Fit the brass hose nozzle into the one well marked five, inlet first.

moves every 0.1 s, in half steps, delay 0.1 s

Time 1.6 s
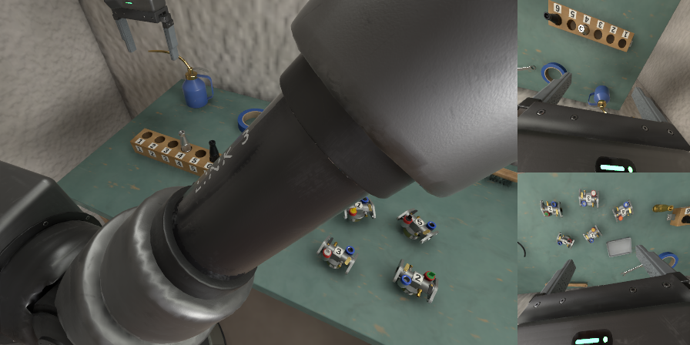C549 R544569341500600500406500533110e530496279 L436575411500600500406500534110e383509377

hold
B500500495
B500500481
R500500498 B500500463
R504500494 L504498496 B500500448
L506498494 B500500439
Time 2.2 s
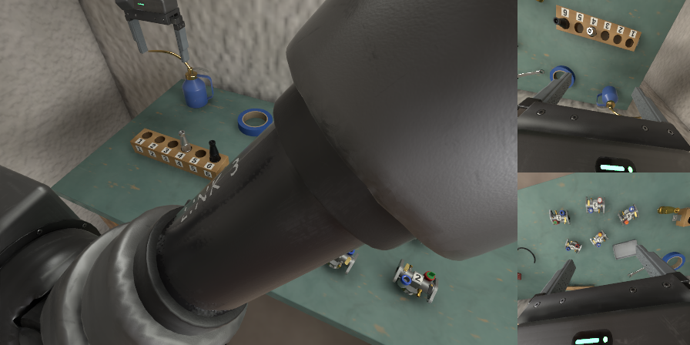C549 R550569327500600500409500542110e529496266 L449575407500600500409500542110e393509378

B500500435
L500500500 B500500437
B500500446
B500500461
L496500502 B500500478
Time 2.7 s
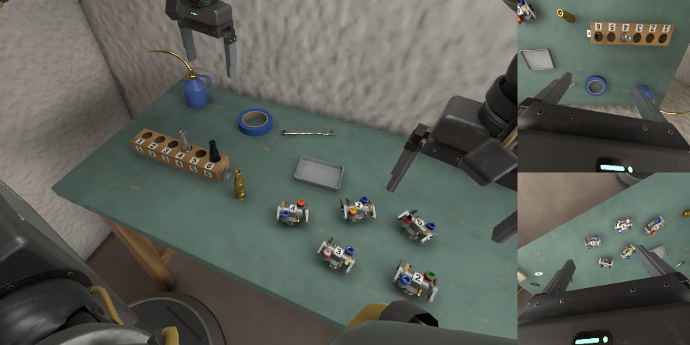C549 R558569293500600500420500560110e525496239 L476575393500600500420500560110e416509377

R498500504
R496498506
L496500504
hold
hold
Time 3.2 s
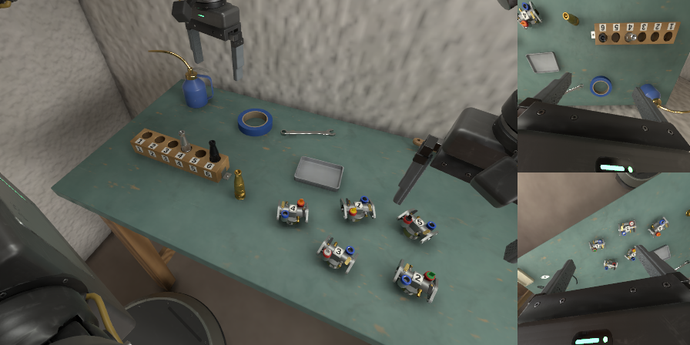C549 R558569292500600500421500561110e524496238 L477575393500600500421500561110e416509378

hold
R500500500
R500500502
hold
hold
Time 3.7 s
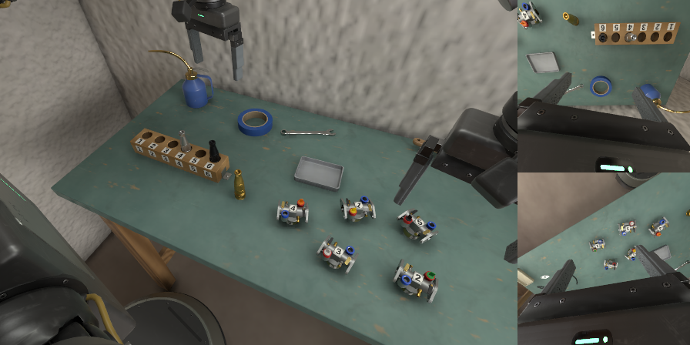C549 R558569292500600500421500561110e524496238 L477575393500600500421500561110e416509378

L506508480500508500460
L512518458500518500460e496492494
L518530438500526500460e498486486
L519538424500532500460e504494486
L521546418500536500500e514508490
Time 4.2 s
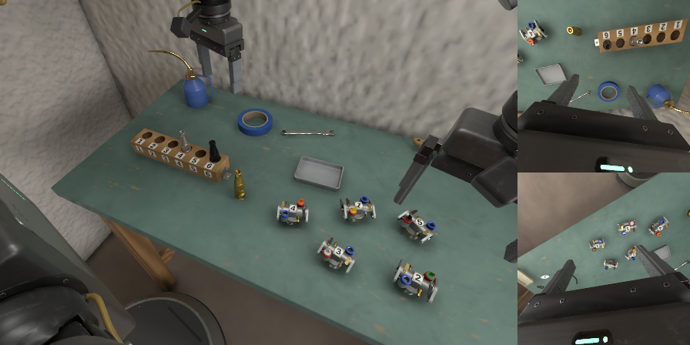C549 R558569292500600500421500561110e524496238 L480581381500600500433499575071e417507375

L521548422500536500500e522516492
L521554426498536500500e526520492
L519558428498536500500e530528494
L518566432500536498500e534536496
L516570442500534498500
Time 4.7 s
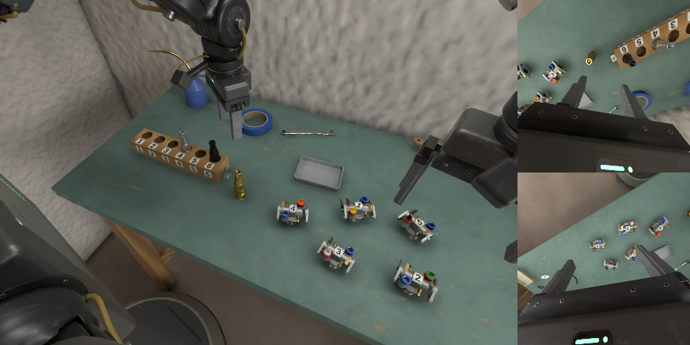C549 R558569292500600500421500561110e524496238 L486596361500600500462500592060e425514373

L512568460500530500500
L508564474500526500500
L504550486498520500500
L500536494498514500500
L498518498
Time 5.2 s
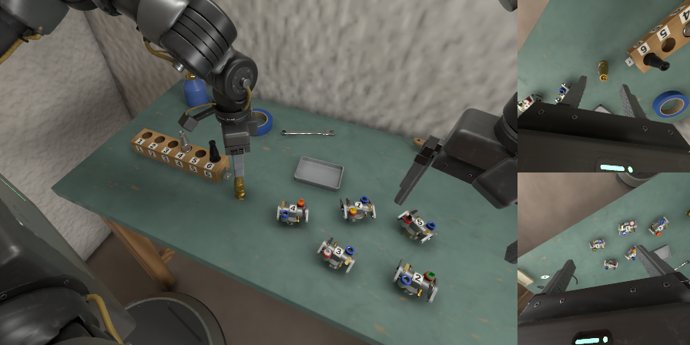C549 R558569292500600500421500561110e524496238 L488611354499600500483500599060e431522373

L498504500500502498500
L500500500
L500500500500500500500
hold
L500504500
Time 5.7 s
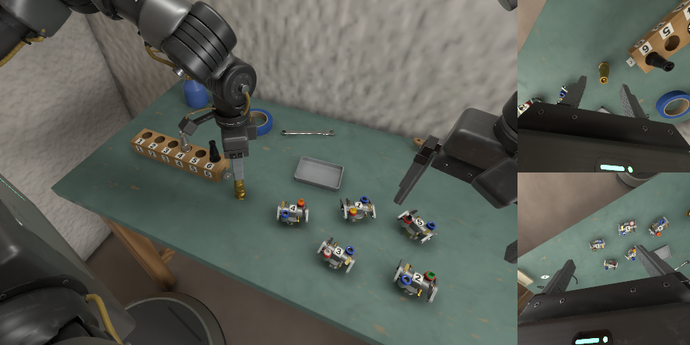C549 R558569292500600500421500561110e524496238 L488612354500600500484500599060e431523373

L500530500
L498558500
L498568500e516538508
L500564502500500500485
L500552500
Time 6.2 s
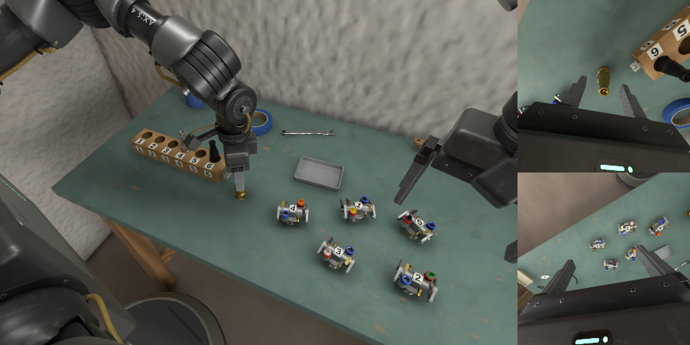C549 R558569292500600500421500561110e524496238 L488626354500600500484500599060e434531375

L500536500
L498518500
hold
hold
hold
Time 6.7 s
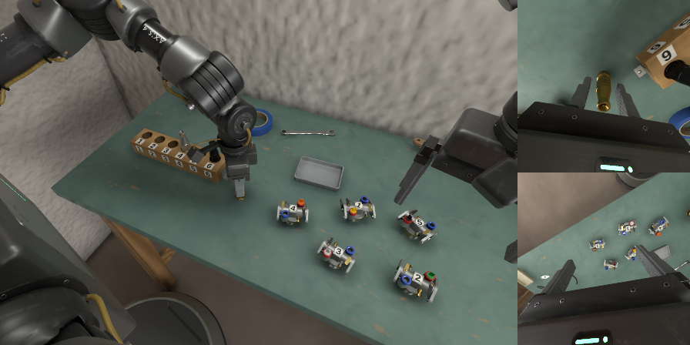C549 R558569292500600500421500561110e524496238 L488631354500600500484500599045e435534376

hold
L500500500
hold
hold
L500500500500500500460
L500500500500500500460
L500500500500500500460
L500500500500500500460
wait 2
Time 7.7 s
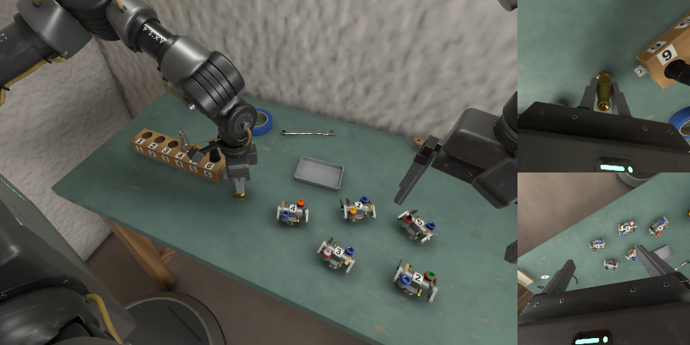C549 R558569292500600500421500561110e524496238 L488631354500600500484500599024e435535376

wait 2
L496478500
L490454502
L476432506500502500500
L460422510500504500500e456438514
L442426516e442436526
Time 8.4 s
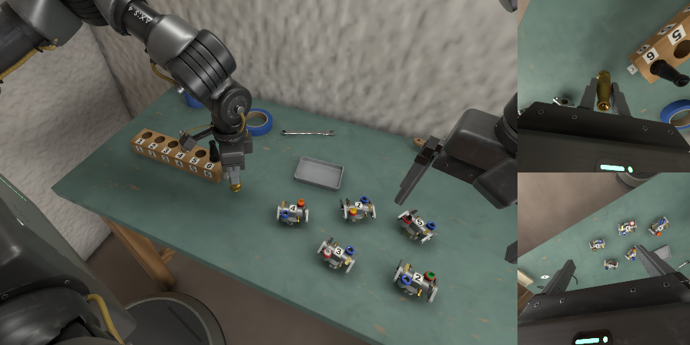C549 R558569292500600500421500561110e524496238 L483618355500600500485500599024e429525378

L428440525500502500500e432448538
L420458535e428462547
L420474547500502502500e428474551
L428492561500504502500e430488553
L440508568e438502550
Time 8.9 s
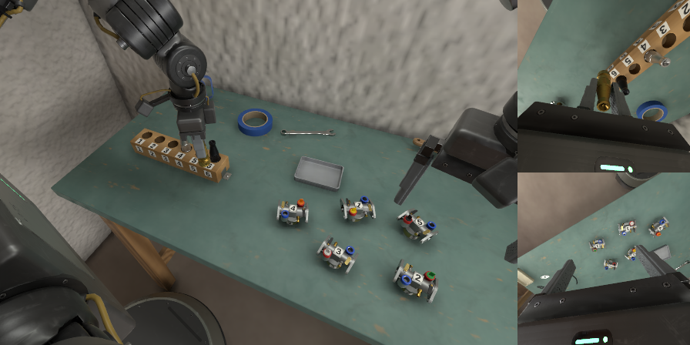C549 R558569292500600500421500561110e524496238 L464608366500600500488500599024e410516390

L465518570500502500500e456512540
L488520564500502500500e478516526
L502518550e494514514
L508514532
L506508516
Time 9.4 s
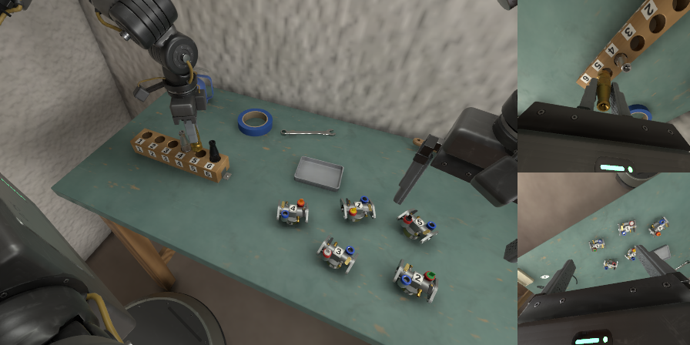C549 R558569292500600500421500561110e524496238 L460613381500600500489500599024e404519397

L500502506
hold
hold
L498510498
L498522498
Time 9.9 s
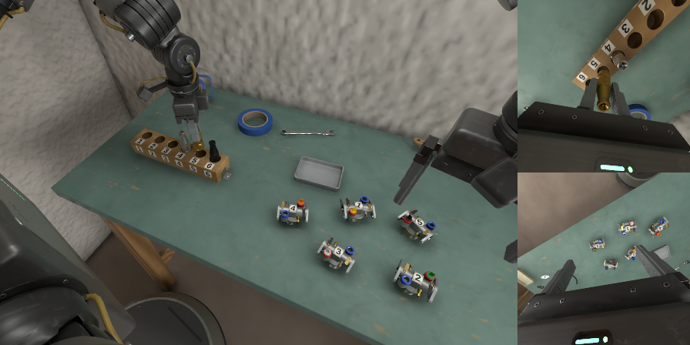C549 R558569292500600500421500561110e524496238 L460615381500600500489500599024e404520398

L498524500
L500520500
L500520498
L500524498
L500528500
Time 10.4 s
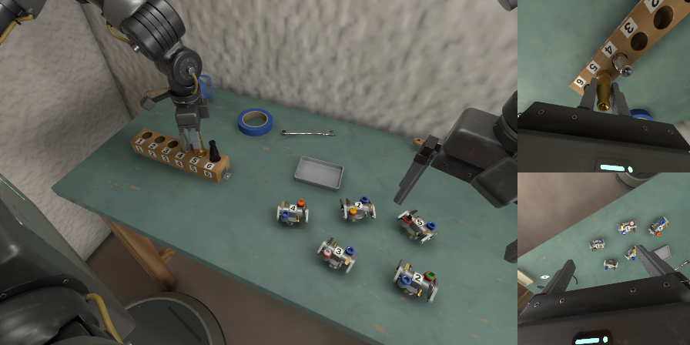C549 R558569292500600500421500561110e524496238 L460621381500600500489500599024e406525399

L500530500
L500526500
L498522500
L498514500
L498510500
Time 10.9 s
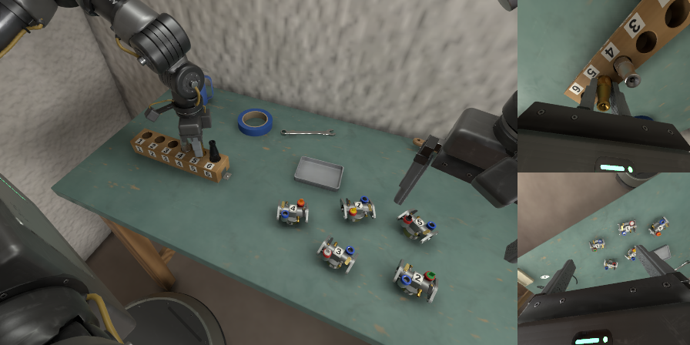C549 R558569292500600500421500561110e524496238 L460628381500600500489500599024e408530401

hold
L500504500
hold
hold
L500504500500500500526
hold
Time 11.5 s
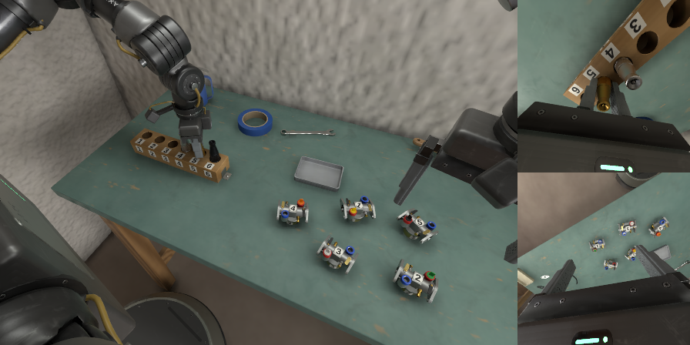C549 R558569292500600500421500561110e524496238 L460628381500600500489500599024e408530401

hold
hold
hold
hold
L498486500
L500462500e490468490
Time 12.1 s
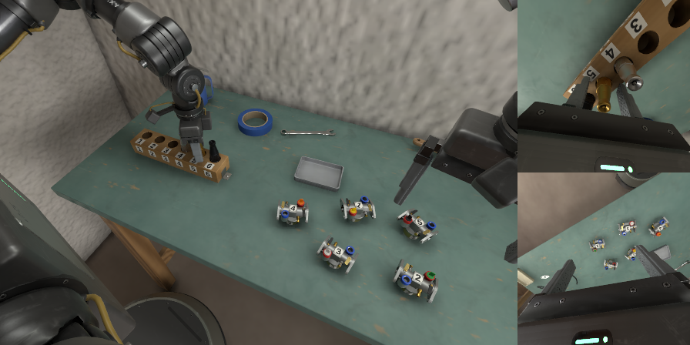C549 R558569292500600500421500561110e524496238 L460628381500600500489500599050e408530401

L498432498500500500530e482448482
L496404498e472436478
L488392494e464432476
L478392488e456432476
L466410482e454442480
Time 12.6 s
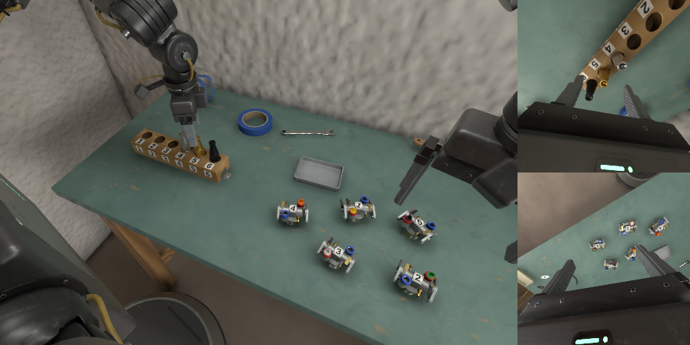C549 R558569292500600500421500561110e524496238 L458606380500600500489500599080e399513396

L460432478
L466460482
L484484492
hold
L500502500
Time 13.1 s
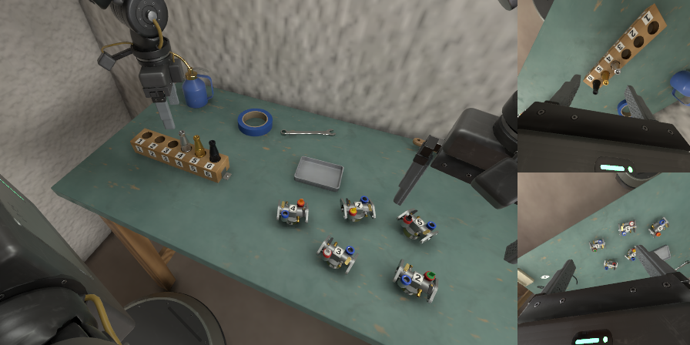C549 R558569292500600500421500561110e524496238 L451593376500600500489500599080e392507394

hold
hold
hold
hold
hold
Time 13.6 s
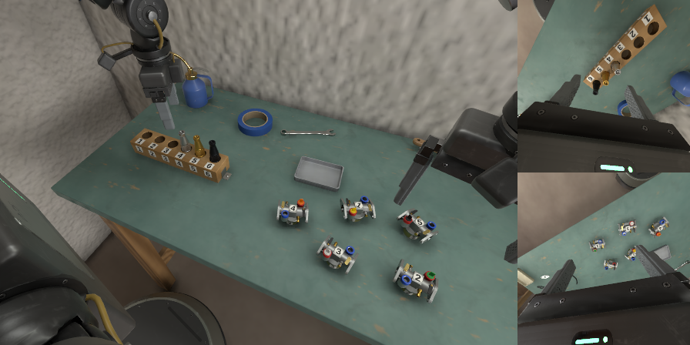C549 R558569292500600500421500561110e524496238 L451594376500600500489500599080e392507394

hold
hold
hold
hold
hold
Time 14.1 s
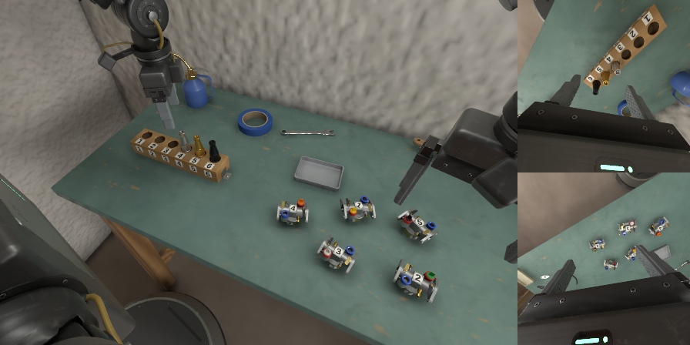C549 R558569292500600500421500561110e524496238 L451594376500600500489500599080e392507394

hold
hold
hold
hold
hold
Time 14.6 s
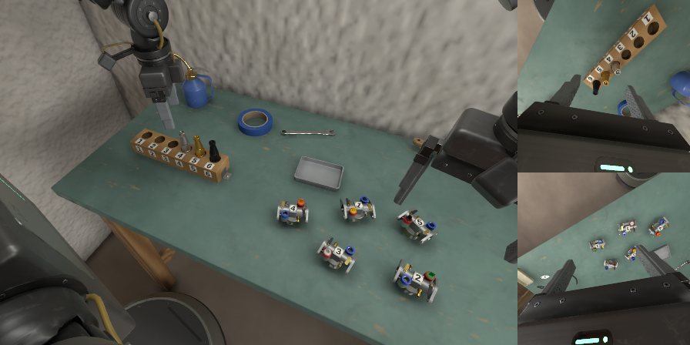C549 R558569292500600500421500561110e524496238 L451594376500600500489500599080e392507394

done
